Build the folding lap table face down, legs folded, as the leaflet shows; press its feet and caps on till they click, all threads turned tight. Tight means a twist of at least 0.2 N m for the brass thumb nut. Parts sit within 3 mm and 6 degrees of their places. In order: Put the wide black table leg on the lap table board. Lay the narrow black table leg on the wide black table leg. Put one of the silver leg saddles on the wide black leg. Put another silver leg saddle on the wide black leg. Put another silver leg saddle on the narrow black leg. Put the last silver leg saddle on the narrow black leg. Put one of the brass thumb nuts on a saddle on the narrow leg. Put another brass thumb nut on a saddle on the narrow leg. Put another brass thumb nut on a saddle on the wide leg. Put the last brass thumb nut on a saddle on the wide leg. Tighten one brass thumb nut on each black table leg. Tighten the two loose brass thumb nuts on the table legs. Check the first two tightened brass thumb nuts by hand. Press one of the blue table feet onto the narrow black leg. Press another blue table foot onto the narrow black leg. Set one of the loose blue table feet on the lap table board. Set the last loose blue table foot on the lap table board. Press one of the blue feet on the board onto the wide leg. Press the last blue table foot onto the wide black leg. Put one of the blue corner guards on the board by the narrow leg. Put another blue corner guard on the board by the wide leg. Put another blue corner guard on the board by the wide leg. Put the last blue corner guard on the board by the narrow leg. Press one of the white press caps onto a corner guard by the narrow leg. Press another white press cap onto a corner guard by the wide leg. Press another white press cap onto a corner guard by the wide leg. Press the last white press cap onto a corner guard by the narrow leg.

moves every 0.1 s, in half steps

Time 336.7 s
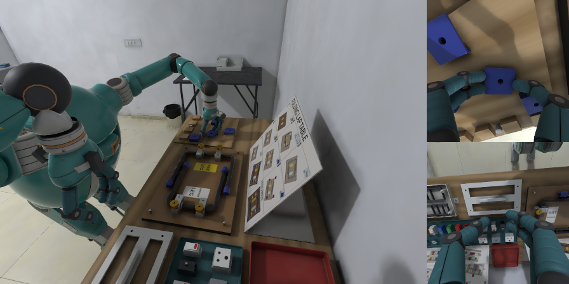C534 R442582318500600500522500598028t500477646i512522646m488522647e382555285 L493637473500600500433500426042t500532630i512473631m488473631e450564532

L500498500
L500480500
L500456500m500503499
L499436497t500495498i500505499m500505498
L498426490500496500500t500494498
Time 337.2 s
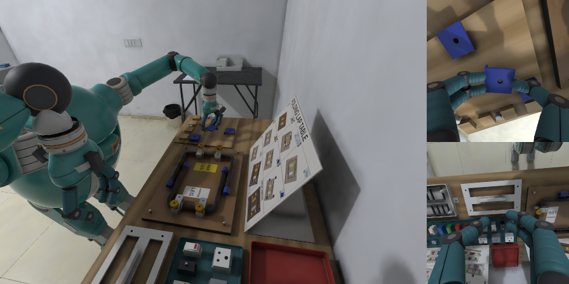C534 R442582318500600500522500598028t500477646i512522646m488522647e382555285 L493627472500600500433500425040t500531630i512474630m488474631e449562532

L487430470500484500500i500506499m500506499
L478442446500472500500t500493497m500506498
L468466421500462500500t500492497i500507498m500507498
L460488405500452500500e538486449
L458498399500448500500e541482439
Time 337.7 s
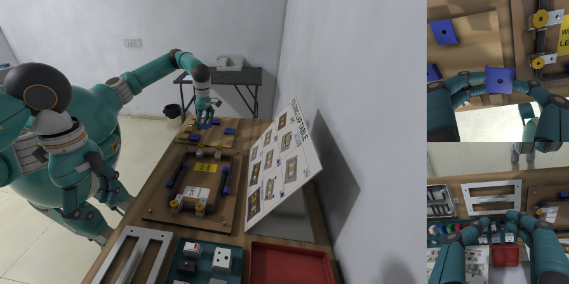C534 R442582318500600500522500598028t500477646i512522646m488522647e382555285 L485617454501600500461500408040t500531630i512474631m488474631e454558524

L459500398500448500500t500490496i500508497m500508497
L456500399500448500500
L457500397498448499500
L457500397498448499500e534484416
L456500399497446501500e528482410
